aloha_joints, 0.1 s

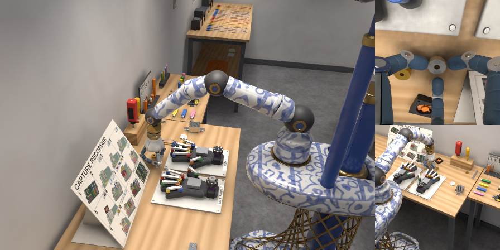R joints 1 65 -4 68 4 47 -70, 640 -33 13, 0 0 -100, 43 90 0, 31, tips 0 -23 133, 20 12 132, -20 12 132. Torso joints 591. Base. Camera 289 1164 1013, 14 -83 -54, -98 -18 3
[0.022, 1.135, -0.062, 1.195, 0.077, 0.814, -1.230, 0.22, 0.000, -0.023, 0.133, 0.020, 0.012, 0.132, -0.020, 0.012, 0.132, 0.591, 0.000, 0.000, 0.000]

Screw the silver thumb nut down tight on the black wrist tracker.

[0.023, 1.155, -0.060, 1.187, 0.077, 0.800, -1.230, 0.17, 0.000, -0.020, 0.133, 0.017, 0.009, 0.132, -0.016, 0.009, 0.132, 0.591, 0.000, 0.000, 0.000]
